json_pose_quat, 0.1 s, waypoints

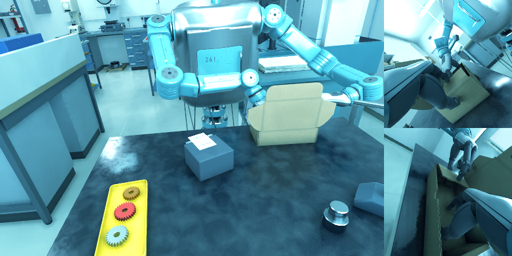R 409 133 17, -1 0 -100, 69 73 0, 37, tips 14 10 124, 15 81 125, 7 44 73. L 440 250 67, 0 -57 -82, 12 81 -57, 31, tips 15 -15 124, 15 -80 125, 7 -44 75. Base. Camera 1129 -250 477, -87 9 -48, 15 99 -8
{"right": {"position": [0.409, 0.133, 0.017], "rotation": [0.003, -0.370, -0.929, 0.000], "gripper": 0.037, "thumb": [0.014, 0.010, 0.124], "index": [0.015, 0.081, 0.125], "middle": [0.007, 0.044, 0.073]}, "left": {"position": [0.440, 0.250, 0.067], "rotation": [0.018, 0.058, 0.952, -0.300], "gripper": 0.031, "thumb": [0.015, -0.015, 0.124], "index": [0.015, -0.080, 0.125], "middle": [0.007, -0.044, 0.075]}, "base": [0.000, 0.000, 0.000]}

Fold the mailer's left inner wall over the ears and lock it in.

{"right": {"position": [0.408, 0.130, 0.005], "rotation": [0.001, -0.371, -0.929, 0.003], "gripper": 0.036, "thumb": [0.015, 0.011, 0.125], "index": [0.015, 0.082, 0.125], "middle": [0.007, 0.044, 0.074]}, "left": {"position": [0.441, 0.247, 0.056], "rotation": [-0.011, 0.071, 0.977, -0.203], "index": [0.015, -0.078, 0.125], "middle": [0.007, -0.044, 0.074]}}
